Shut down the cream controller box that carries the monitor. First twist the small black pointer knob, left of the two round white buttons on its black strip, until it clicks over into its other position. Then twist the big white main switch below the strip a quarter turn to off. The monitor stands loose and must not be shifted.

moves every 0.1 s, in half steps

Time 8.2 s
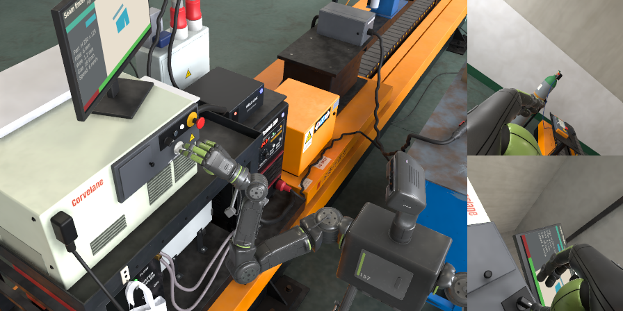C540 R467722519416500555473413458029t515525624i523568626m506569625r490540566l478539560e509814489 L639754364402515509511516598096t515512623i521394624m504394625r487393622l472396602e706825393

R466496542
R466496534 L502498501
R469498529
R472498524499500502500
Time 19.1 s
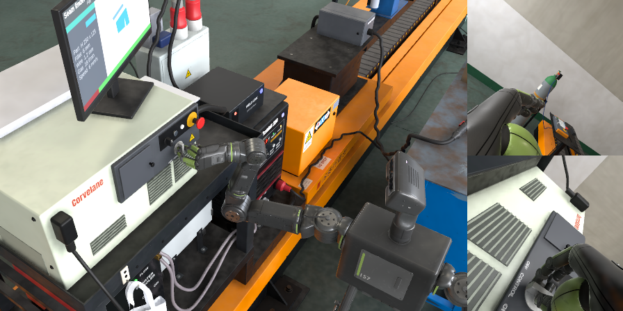C540 R462738539416499554446501416003t515538624i529556625m505556625r490542556l478541551e504806546 L639754364402515509511516598096t515512623i521394624m504394625r487393622l472396602e706825393

R505502509503500497500t504538478m499480488r500501500
hold
hold
R506504508t501521492i494489496m499490495
R508504506t499500500i500499500m499500500r500499500
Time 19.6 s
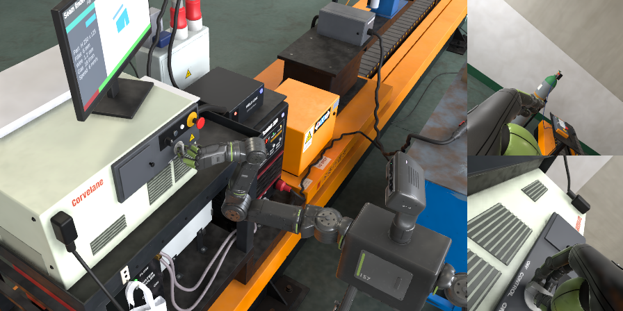C540 R462738539416498554446503416004t515538624i529557625m507556625r490543556l478541551e504806546 L639754364402515509511515598096t515512623i521394624m504394625r487393622l472396602e706825393

R509504505t500498500i501502500m499502500
R512502505498502499500t500496500i502503500m499503500
R516498500t501489500i500508499m499508499r500499502l500499501
R522498492t500479500i497519498m499519498r500499504l501497503
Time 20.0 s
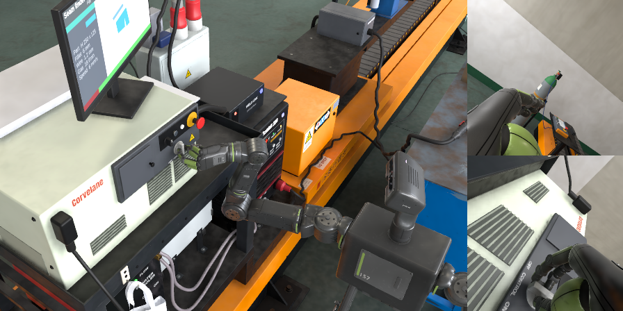C540 R463739539416499554446503416015t515533624i531564626m506563626r490542556l478541551e504805546 L639754364402515509511516598096t515512623i521394624m504394625r487393622l472396602e706825393

R534498481t500470500i494531497m499535496l501498505
R541500472497500500500t500465500i495536499m500536499r500499507
R552502465492500504500t501473499i497526499m501528500r500499505
R559504460485500509500t500483498i498511500m501513501r500499505l500500502
